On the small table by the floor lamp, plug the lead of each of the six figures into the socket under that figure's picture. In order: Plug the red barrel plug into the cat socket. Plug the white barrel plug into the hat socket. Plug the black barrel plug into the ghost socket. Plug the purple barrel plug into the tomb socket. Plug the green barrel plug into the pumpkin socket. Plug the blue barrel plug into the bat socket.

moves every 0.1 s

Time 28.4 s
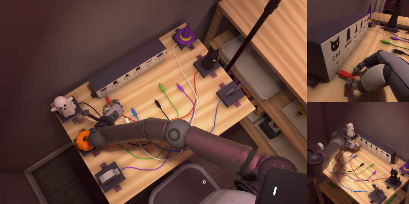C573 R460761331464574557585500553009t512524605i513555605m505537563r491534555e523697288

R497510506
hold
R500502501
Rt499504500i500496500
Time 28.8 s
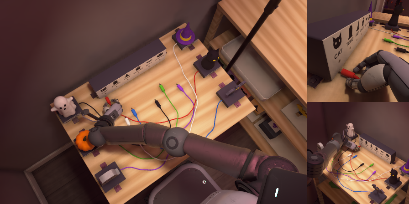C573 R459762332464574557585500553009t513524604i513554605m505537563r491534555e522700283

Rt499505500
Ri500495500
Rt499505500i500495500
Rt499501500i501494500
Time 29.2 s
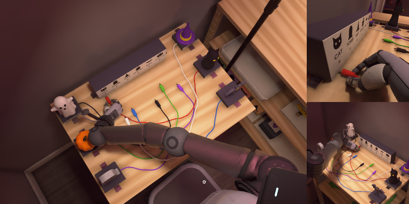C573 R460762332464574557585500553004t514527605i513551606m505537563r491534555e522700283

R500502500499500500500t500505498i501495498m500500499
Rt500511496i502489496m500500497r500500498
Rt501518493i503484493
Rm500500497r500500497
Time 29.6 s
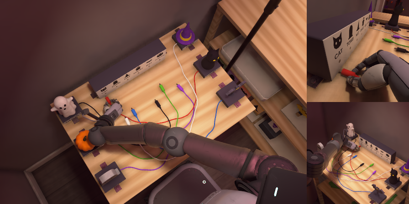C573 R459762332464574557585500553002t514529604i514550605m505537560r491534553e522700283

Rt500517494m500500497
Ri501484493r500500498
Rm500500497r500500498
hold
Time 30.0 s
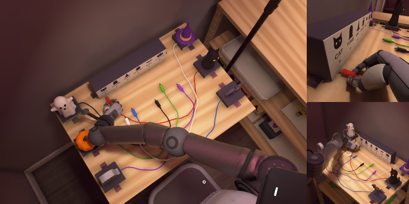C573 R459762332464574557585500553002t514529604i513549605m505537557r491534551e522700283

Rt501517494m500500498r500500498
R501500499m500500498r500501498
R505493496499499499500
R509483494499497499500m500500498r500501498
R511477494t501515495i503486495m500500498
